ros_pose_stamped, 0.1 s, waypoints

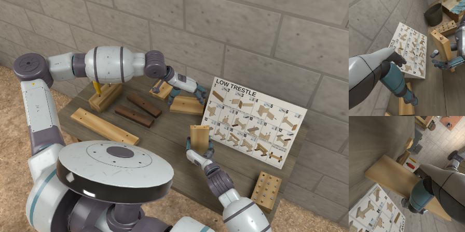R 635 44 127, 95 30 -1, -30 95 -2, 25, tips 21 28 150, 30 80 151, 6 66 152. L 705 158 242, 10 5 -99, -54 84 -1, 119, tips 22 12 152, 30 -129 154, 6 -129 155. Base. Camera -73 -300 1222, 53 36 -77, 51 -86 -4
right_pose: {position: {x: 0.6348, y: 0.0438, z: 0.1267}, orientation: {x: -0.116, y: 0.702, z: 0.101, w: 0.696}}
right_gripper: {position: 0.0247}
right_thumb: {thumb_x: 0.0211, thumb_y: 0.0280, thumb_z: 0.1498}
right_index: {index_x: 0.0302, index_y: 0.0801, index_z: 0.1510}
right_middle: {middle_x: 0.0062, middle_y: 0.0662, middle_z: 0.1516}
left_pose: {position: {x: 0.7048, y: 0.1581, z: 0.2416}, orientation: {x: -0.279, y: 0.959, z: 0.010, w: 0.057}}
left_gripper: {position: 0.1190}
left_thumb: {thumb_x: 0.0215, thumb_y: 0.0124, thumb_z: 0.1519}
left_index: {index_x: 0.0298, index_y: -0.1292, index_z: 0.1537}
left_middle: {middle_x: 0.0055, middle_y: -0.1293, middle_z: 0.1547}
base: {forward: 0.0000, left: 0.0000, turn_left: 0.000}

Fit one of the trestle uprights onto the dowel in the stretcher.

right_pose: {position: {x: 0.6348, y: 0.0436, z: 0.1259}, orientation: {x: -0.118, y: 0.699, z: 0.102, w: 0.698}}
right_gripper: {position: 0.0095}
right_thumb: {thumb_x: 0.0248, thumb_y: 0.0708, thumb_z: 0.1364}
right_index: {index_x: 0.0297, index_y: 0.0649, index_z: 0.1476}
right_middle: {middle_x: 0.0063, middle_y: 0.0573, middle_z: 0.1484}
left_pose: {position: {x: 0.7504, y: 0.2117, z: 0.2167}, orientation: {x: -0.221, y: 0.971, z: 0.013, w: 0.088}}
left_thumb: {thumb_x: 0.0215, thumb_y: 0.0125, thumb_z: 0.1518}
left_index: {index_x: 0.0298, index_y: -0.1294, index_z: 0.1540}
left_middle: {middle_x: 0.0055, middle_y: -0.1290, middle_z: 0.1547}
base: {forward: -0.0002, left: 0.0005, turn_left: 0.000}
